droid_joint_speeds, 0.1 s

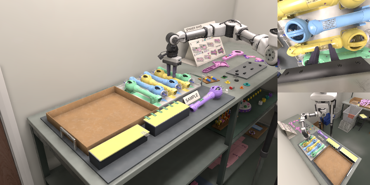R joints 60 98 -98 92 -81 83 -29, 764 -136 76, -3 1 -100, 86 -50 -3, 31. Torso joints 669. Base. Camera 579 1234 663, 25 -85 -46, -96 -28 0

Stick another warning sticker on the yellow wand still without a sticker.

[0.02, 0.06, 0.05, 0.02, 0.05, 0.05, 0.00, 0.72, 0.000, 0.000, 0.000, 0.00]
